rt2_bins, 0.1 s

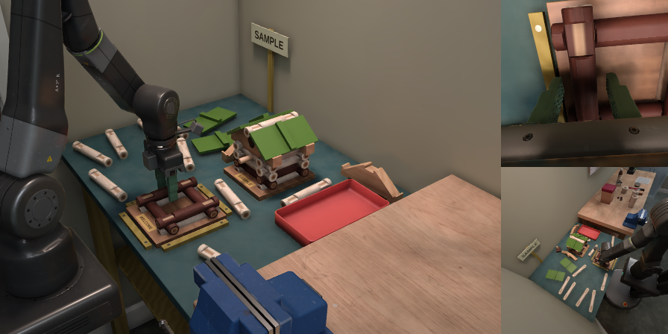R 387 56 42, 0 0 -100, -6 -100 0, 47. Base. Camera -93 -884 743, 52 67 -52, 79 -62 -1

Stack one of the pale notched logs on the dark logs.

0 128 128 134 128 128 128 147 128 128 128
